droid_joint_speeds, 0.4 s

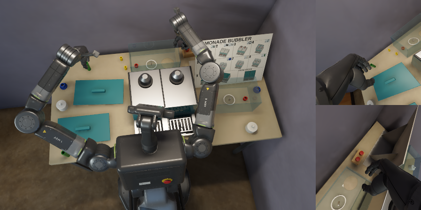R joints 133 19 -119 49 107 -99 113, 678 -229 184, 0 38 -93, -1 -93 -38, 32, tips 15 23 125, 24 70 125, 6 71 125, -10 40 66, -21 39 60. L joints 152 51 -103 95 99 -86 40, 547 259 312, -9 1 -100, -100 4 9, 28, tips 15 -25 125, 21 -68 125, 4 -68 125, -12 -68 122, -28 -71 109. Torso joints 110. Base. Camera -112 -1 1343, 36 -5 -93, -13 -99 1

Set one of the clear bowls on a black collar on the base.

[-0.02, 0.03, 0.00, 0.06, -0.02, 0.04, 0.04, 0.66, 0.000, 0.000, 0.000, 0.000, 0.000, 0.000, 0.000, 0.000, 0.000, 0.000, 0.000, 0.000, 0.000, 0.000, 0.000, 0.00, 0.00, 0.00, 0.00, 0.00, 0.00, 0.00, 0.71, 0.000, 0.000, 0.000, 0.000, 0.000, 0.000, 0.000, 0.000, 0.000, 0.000, 0.000, 0.000, 0.000, 0.000, 0.000, 0.000, 0.000, 0.000, 0.000]
